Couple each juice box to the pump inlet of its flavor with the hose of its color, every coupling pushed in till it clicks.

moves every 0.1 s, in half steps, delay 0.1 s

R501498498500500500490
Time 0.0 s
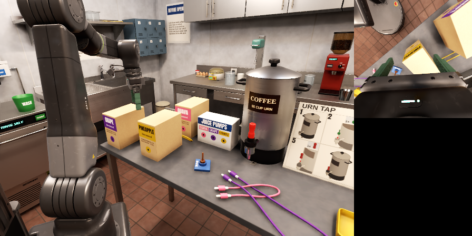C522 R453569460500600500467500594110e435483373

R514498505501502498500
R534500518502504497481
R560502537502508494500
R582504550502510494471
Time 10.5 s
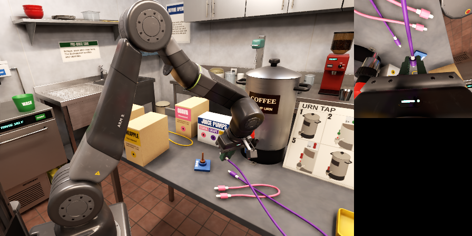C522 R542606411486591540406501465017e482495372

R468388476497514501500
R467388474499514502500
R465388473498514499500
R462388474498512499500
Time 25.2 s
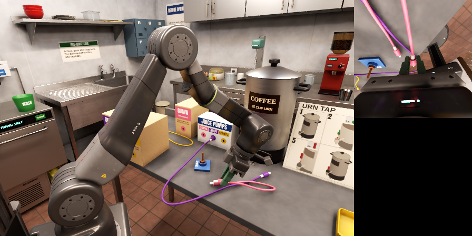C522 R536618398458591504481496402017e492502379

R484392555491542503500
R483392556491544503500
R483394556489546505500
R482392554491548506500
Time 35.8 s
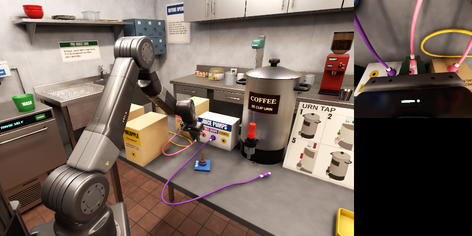C522 R523628485524592532421500561017e466509416

R506496492493500507500
hold
R499498497
hold
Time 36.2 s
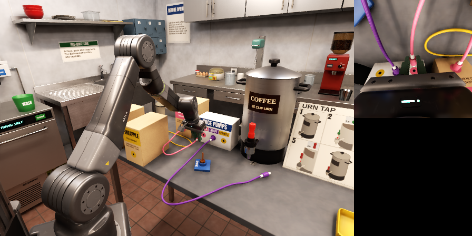C522 R524627484521594528421500561017e467510416

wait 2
R509496511504502498500
R522494525506504495500
R526494533506502495500
R526494533505500496500
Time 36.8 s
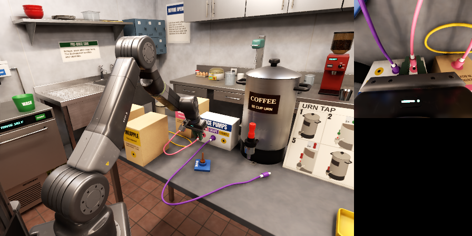C522 R526627487523593530422500562017e468511417

R526494530505500496500
R526488533509500494500
R524488531510500492500
hold
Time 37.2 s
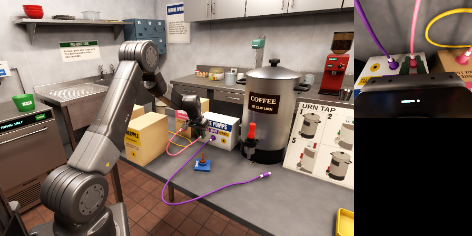C522 R530627491524592530422500563017e470515420

R511490512508500496500
R503494502503500499500
R501496498
R501496498501500498500
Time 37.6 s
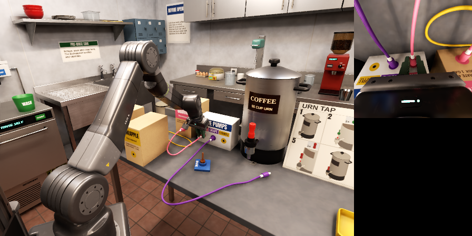C522 R530627491523592530422499563017e470514419

R500496500
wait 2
R499498497
R499498497500500500513
R498498496
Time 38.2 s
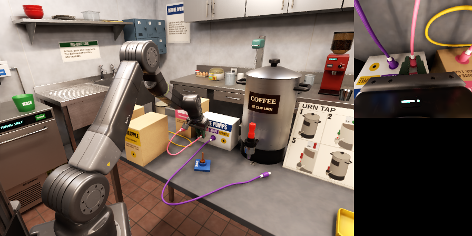C522 R530627491523593530422499563017e470514419

hold
hold
R499494494500500500505
R497478483
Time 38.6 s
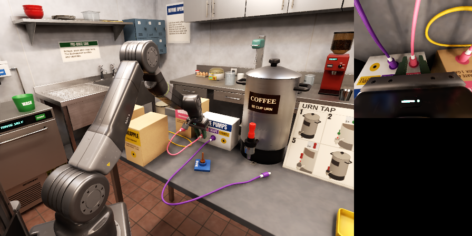C522 R530627491523593530422499563035e470514419

R495462465501500498505
R508462432502500497500
R523476404502500494505
R536494389502500494500
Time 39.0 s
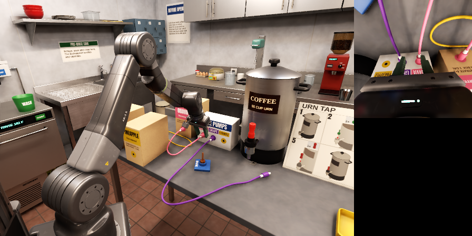C522 R531621481525592531422500563045e469508413

R540504386503500495505
R544504384504502498500
R542496383504502501505
R540488382506504502500
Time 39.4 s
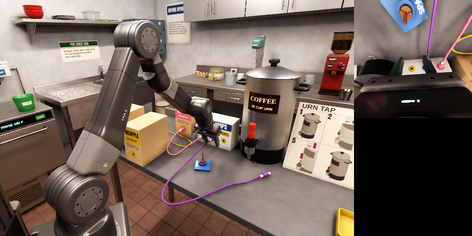C522 R541621454527590534422500563055e474500397

R540488382503504502505
R542494383500500500500
R545502385499498497505
R552508390501500496500
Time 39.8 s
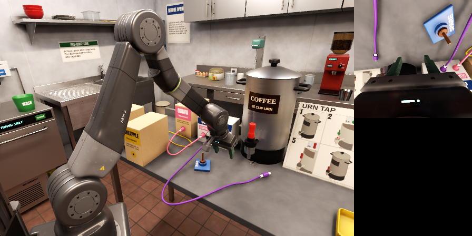C522 R549620432527590535423498564065e477497387

R562510397501504496500
R579504414501508496500
R596496432503510495500
R599492452506510495500
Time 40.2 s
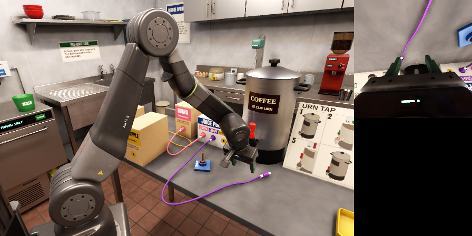C522 R568621410532588536426500567065e488499376

R592494466505508496500
R567500483502504497500
R544508496502502497500
R520508502
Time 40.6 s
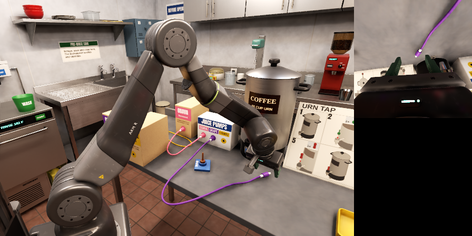C522 R583621406535586537428499570065e497504374

hold
hold
R498498499
hold
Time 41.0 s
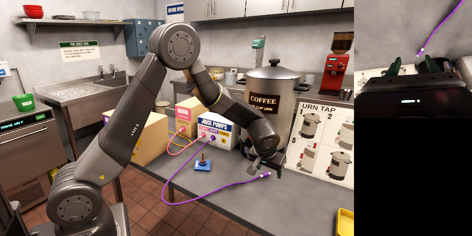C522 R584622406536586537429499570065e498505374

hold
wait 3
R498500503
hold
hold
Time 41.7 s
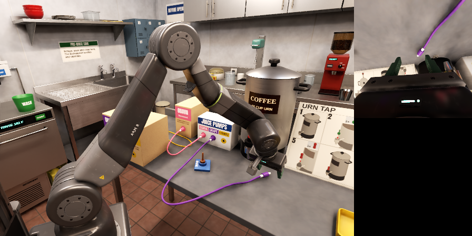C522 R584622406536586537429499570065e498505375

hold
R505508513503498495504
R511518530506496492500
R515528535507496493500
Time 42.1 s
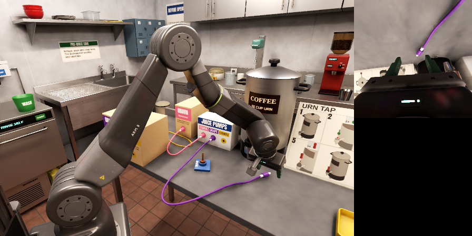C522 R586624409537584539428500569067e500507376

R516532530506498495500
R516536523505500496500
R512540518502504497500
R508538510500506500500
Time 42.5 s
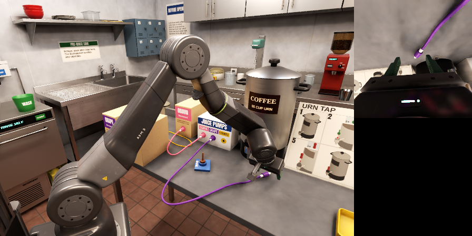C522 R589632415540581542428500569069e505513380

R503534507499506502460
R501520503500504500460
R500504500500502500460
hold
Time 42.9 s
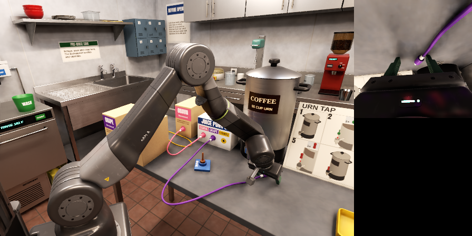C522 R590637416541582540430500571069e508516382

R498498499500500500460
R498500499500500500460
R498500499500500500490
R500500500500500500491
